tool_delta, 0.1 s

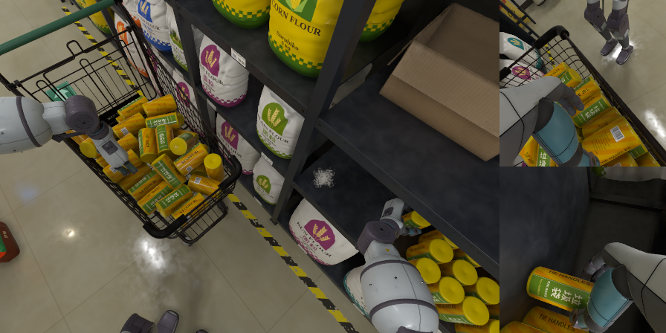R 578 862 241, 90 42 -11, 12 0 99, 51, tips 22 21 153, 29 92 154, 5 92 154. L -475 853 463, -26 90 35, -65 -43 63, 90, tips 21 -3 153, 30 -113 155, 6 -113 154. Base. Camera 1675, 1 89 46, 100 -2 0

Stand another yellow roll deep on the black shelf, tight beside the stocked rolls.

R498501503500500500485t501524496i500485497m501491498 L500500503500501500499t500499500i500500500m500501500 B500500500
